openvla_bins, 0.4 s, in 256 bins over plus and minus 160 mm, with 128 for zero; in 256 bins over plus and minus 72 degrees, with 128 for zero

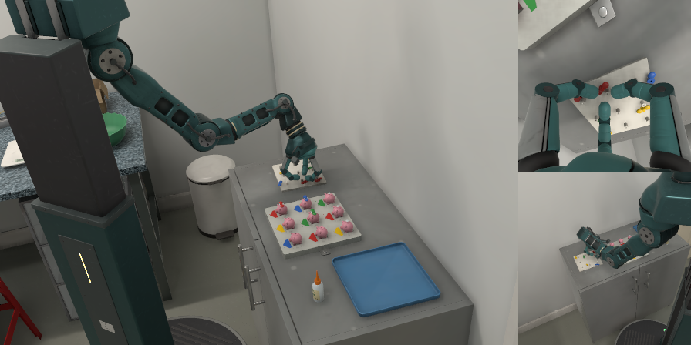R 138 18 1671, 10 84 53, -71 -31 63, 21, tips 0 -19 137, 17 10 136, -17 10 136. Base. Camera 943, -11 -84 -53

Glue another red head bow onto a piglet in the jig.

129 139 135 128 128 128 37 128 128 128 128 128 128 128 128 128 128 128 128
